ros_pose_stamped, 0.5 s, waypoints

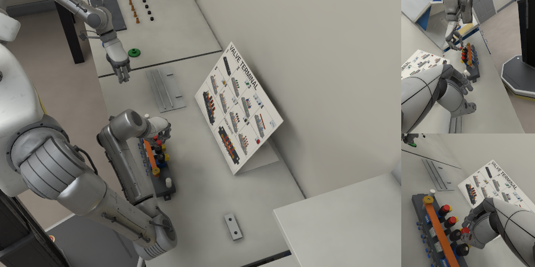R 432 -50 129, 4 -8 -100, 98 21 2, 12, tips 16 35 134, 26 63 135, 7 63 135, -11 47 60. L 475 300 143, 1 0 -100, 0 100 0, 29, tips 15 -28 134, 26 -73 136, 6 -73 136, -11 -43 71. Base. Camera 67 -746 1221, 37 47 -80, 80 -60 2
right_pose: {position: {x: 0.4319, y: -0.0497, z: 0.1290}, orientation: {x: 0.627, y: 0.778, z: -0.018, w: 0.038}}
right_gripper: {position: 0.0118}
right_thumb: {thumb_x: 0.0160, thumb_y: 0.0348, thumb_z: 0.1340}
right_index: {index_x: 0.0261, index_y: 0.0626, index_z: 0.1354}
right_middle: {middle_x: 0.0070, middle_y: 0.0632, middle_z: 0.1349}
right_ring: {ring_x: -0.0110, ring_y: 0.0468, ring_z: 0.0604}
left_pose: {position: {x: 0.4751, y: 0.2999, z: 0.1433}, orientation: {x: -0.001, y: 1.000, z: -0.001, w: 0.003}}
left_gripper: {position: 0.0286}
left_thumb: {thumb_x: 0.0148, thumb_y: -0.0280, thumb_z: 0.1345}
left_index: {index_x: 0.0258, index_y: -0.0730, index_z: 0.1359}
left_middle: {middle_x: 0.0065, middle_y: -0.0727, middle_z: 0.1360}
left_ring: {ring_x: -0.0106, ring_y: -0.0432, ring_z: 0.0711}
base: {forward: 0.0000, left: 0.0000, turn_left: 0.000}

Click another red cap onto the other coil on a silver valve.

right_pose: {position: {x: 0.4292, y: -0.0449, z: 0.1179}, orientation: {x: 0.625, y: 0.779, z: -0.019, w: 0.036}}
right_gripper: {position: 0.0000}
right_thumb: {thumb_x: 0.0165, thumb_y: 0.0487, thumb_z: 0.1299}
right_index: {index_x: 0.0242, index_y: 0.0568, index_z: 0.1332}
right_middle: {middle_x: 0.0066, middle_y: 0.0562, middle_z: 0.1319}
right_ring: {ring_x: -0.0110, ring_y: 0.0461, ring_z: 0.0608}
left_pose: {position: {x: 0.4751, y: 0.2996, z: 0.1431}, orientation: {x: -0.001, y: 1.000, z: -0.001, w: 0.003}}
left_gripper: {position: 0.0287}
left_thumb: {thumb_x: 0.0150, thumb_y: -0.0281, thumb_z: 0.1345}
left_ring: {ring_x: -0.0106, ring_y: -0.0437, ring_z: 0.0705}
base: {forward: 0.0003, left: -0.0003, turn_left: 0.001}
